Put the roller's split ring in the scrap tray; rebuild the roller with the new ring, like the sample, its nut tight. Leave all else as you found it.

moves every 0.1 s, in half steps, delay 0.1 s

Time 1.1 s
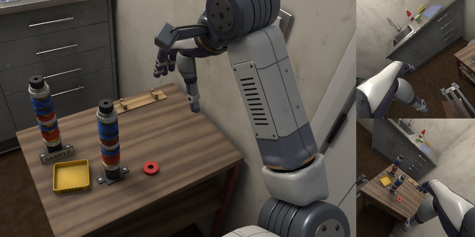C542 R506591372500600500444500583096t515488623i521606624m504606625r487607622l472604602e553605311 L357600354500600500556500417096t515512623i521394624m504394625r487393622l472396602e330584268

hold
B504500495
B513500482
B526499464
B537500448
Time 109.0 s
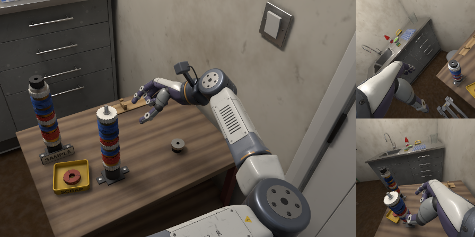C542 R485642413429566474465500594042t515508624i515586626m506544574r490540566l479539560e547616323 L386600403500600500526500403096t515512623i521394624m504394625r487393622l472396602e332584330

Rt500485500i506516500m498525543
Rt500483498i506516498m500549544
Rt500488498i506510498m500558528
Rm502537509
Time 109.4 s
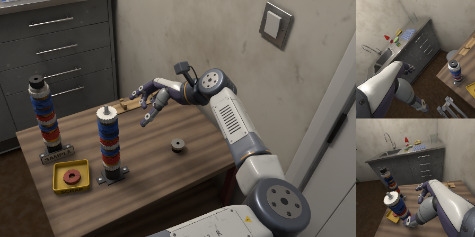C542 R485642413429566474465500594074t515494624i520601626m504565616r490540566l479539560e547616323 L386600403500600500526500403096t515512623i521394624m504394625r487393622l472396602e332584330

Rm501520501
hold
hold
hold
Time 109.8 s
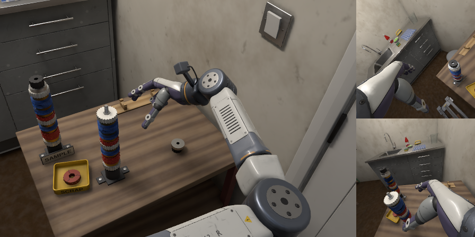C542 R485642413429566474465500594096t515488623i524605625m506606626r490540566l479539560e547616323 L386600403500600500526500403096t515512623i521394624m504394625r487393622l472396602e332584330

R506510504501500496500t500515502i500489501m500489500
R512522510503500490500t500516502i500487501m500488500
R521538518508500480500t500514500i500488500m500489499
R532552525511502473500t500509499i500491499m500489499
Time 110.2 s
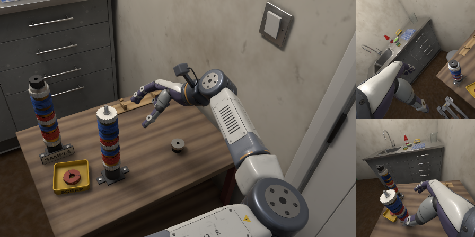C542 R487645414433570475465500594079t515502625i524593626m506596626r490540566l479539560e547617324 L386600403500600500526500403096t515512623i521394624m504394625r487393622l472396602e332584330

R538560529512502468500t500508500i500490500m500488500
R536562530512502468500t500506500i500495500m500490500
R537566531511502466500i500496500m500495500e490504514
R539566531511502466500t500502500i500499500m501500500
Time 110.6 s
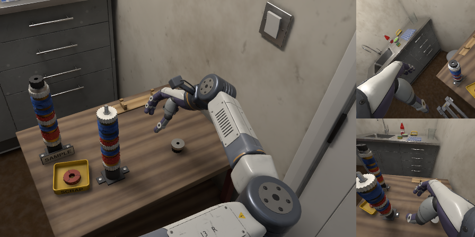C542 R496659421450585483467500594059t515510625i524584625m506584625r490540566l479539560e545619326 L386600403500600500526500403096t515512623i521394624m504394625r487393622l472396602e332584330

R539564531511502466500t500508500i500495500m500498500r500500498l500500498
R536566530511502466500t500503500i500498500m500498500r500499500l500500499
R536566530513502466500t500499500i501500500m500499500l500500501
R536568530513502466500i500502500r500500501l500500501
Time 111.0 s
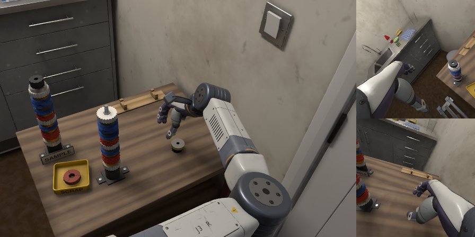C542 R505673428473596490468500595051t515515624i524581625m506582625r490540565l479539559e542621329 L386600403500600500526500403096t515512623i521394624m504394625r487393622l472396602e332584330

R535564528510502469500
R533560527509502471500
R524546521508502476500t500499500
R515530512505500485500
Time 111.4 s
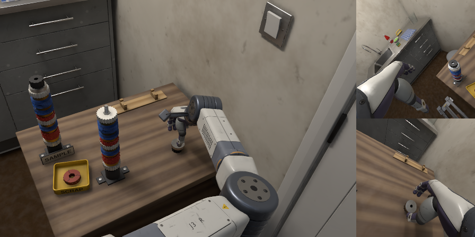C542 R513687434494600498469500595056t515512625i524582625m506582625r490540566l479539560e539625332 L386600403500600500526500403096t515512623i521394624m504394625r487393622l472396602e332584330

R508514506504500492500
hold
R500500500
hold
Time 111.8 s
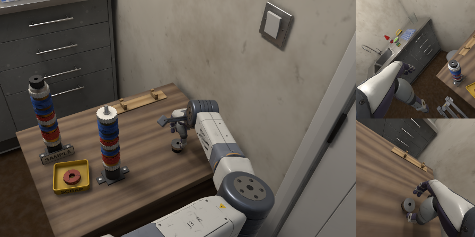C542 R515689435500600500469500595056t515511625i524582625m506582625r490540566l479539560e538626333 L386600403500600500526500403096t515512623i521394624m504394625r487393622l472396602e332584330

R501500502
hold
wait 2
R500508500
R500518500
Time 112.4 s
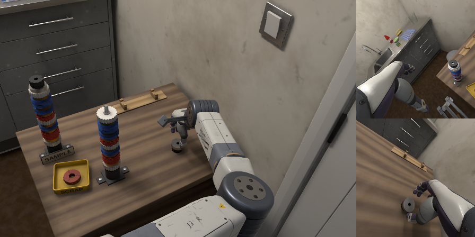C542 R515689435499600500469500595056t515511625i524582625m506582625r490540566l479539560e538626333 L386600403500600500526500403096t515512623i521394624m504394625r487393622l472396602e332584330

R500528500
R500530500
R500524500
R498514501t500506500i500494500m500494500
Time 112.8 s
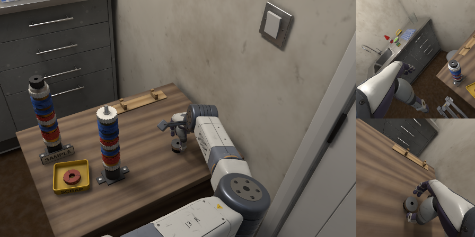C542 R515694435499600500469500595056t515511625i524582625m506582625r490540566l479539560e537628334 L386600403500600500526500403096t515512623i521394624m504394625r487393622l472396602e332584330

R500506500t500512500i500488500m500488500
R500504500499500498500t500512500i500488500m500488500
Rt500511500i500489500m500490500
R500500500t500502499i500500499m500500499
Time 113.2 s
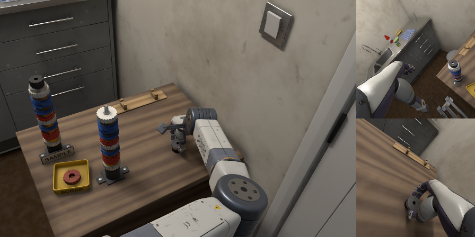C542 R514696435500600500469500595038t515520625i524572626m506572626r490540566l479539560e536629334 L386600403500600500526500403096t515512623i521394624m504394625r487393622l472396602e332584330

Rt501509498i499498499m500499499r500500498l500500498
Rt501516496i499496498m500496497r500500497l501500497
Ri499494499m500494498
Rt501516496i499490498m500491497r500500497l501501497
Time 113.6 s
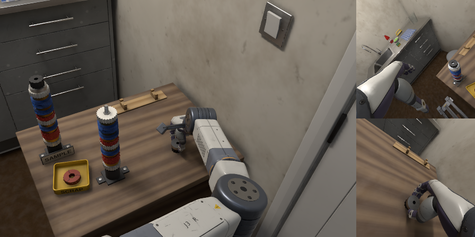C542 R515697435500600500469500595036t515522624i523573625m506573625r490540564l479539558e536629334 L386600403500600500526500403096t515512623i521394624m504394625r487393622l472396602e332584330

R500496500m500491498r500500497
R500488500l500500498
R500474500r500500497l500500498
R495454498
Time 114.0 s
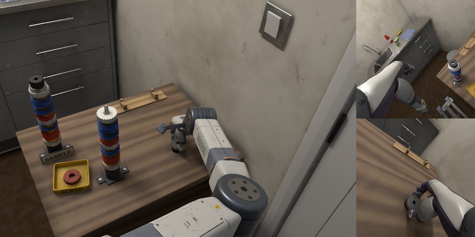C542 R515696435500600500469500595035t515522624i524572625m506572625r490540561l479540555e536629334 L386600403500600500526500403096t515512623i521394624m504394625r487393622l472396602e332584330

R487438494500498500500r500501497l500501498e516468492
R478422487500494500500
R467414478500490500500
R456406473500488500500r499501499l500501498
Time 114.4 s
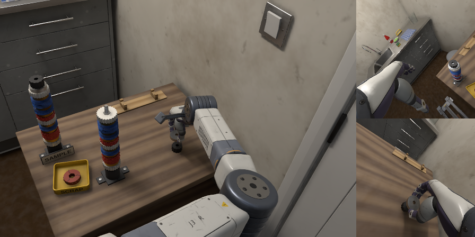C542 R512684434500600500467500595035t515522624i524572625m506572625r491541558l479541553e539623333 L386600403500600500526500403096t515512623i521394624m504394625r487393622l472396602e332584330

R454404472500486500500
R453404470500486500500
R451404471499486503500r500501499
R451404471499488503500
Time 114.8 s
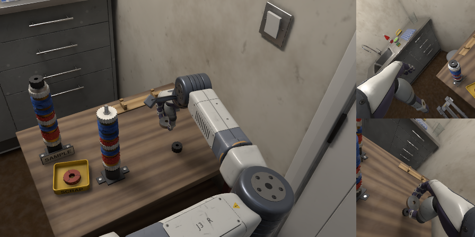C542 R503664428501600500459500591035t515522624i524572625m506572625r490541557l478542551e543617330 L386600403500600500526500403096t515512623i521394624m504394625r487393622l472396602e332584330

R451404471498486501500
R451404471500486500500
R451408471500486500500
R451412469500486500500e493476515
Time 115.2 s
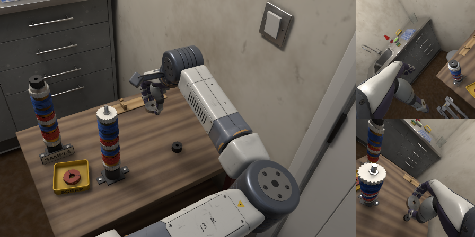C542 R492643421500600500450500587035t515522624i524572625m506572625r490542556l478542551e543613331 L386600403500600500526500403096t515512623i521394624m504394625r487393622l472396602e332584330

R446426468498486501500e491480516
R440450464498484501500e489490517
R433478460498484501500
R430496457500482500500
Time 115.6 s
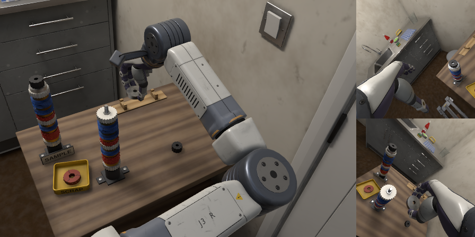C542 R481628414500600500441500581035t515522624i524572625m506572625r490542556l478542551e541609334 L386600403500600500526500403096t515512623i521394624m504394625r487393622l472396602e332584330

R434502458500482500500
R451504469500488500500
R468502482500492500500
R485502493
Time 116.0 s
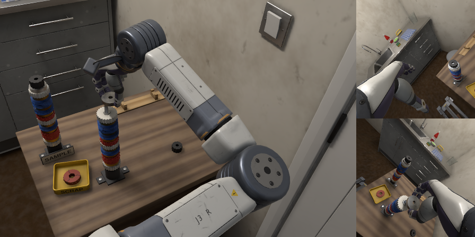C542 R468628406501600500432500573035t515522624i524572625m506572625r490542556l478542551e539610336 L386600403500600500526500403096t515512623i521394624m504394625r487393622l472396602e332584330

R497500497
R502500499499500503500
hold
hold
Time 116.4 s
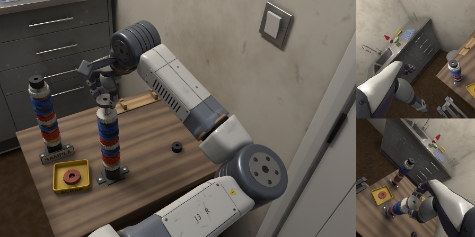C542 R466628405500600500431500572035t515522624i524572625m506572625r490542556l478542551e539610336 L386600403500600500526500403096t515512623i521394624m504394625r487393622l472396602e332584330

R500502500
R500506500
R500512500
R500514500
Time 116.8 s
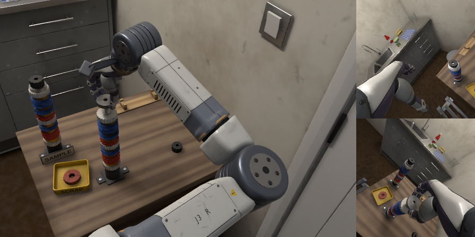C542 R466629405500600500431500572035t515522624i524572625m506572625r490542556l478542551e539610336 L386600403500600500526500403096t515512623i521394624m504394625r487393622l472396602e332584330

R500512500
R500508500
R500504500
R500502500
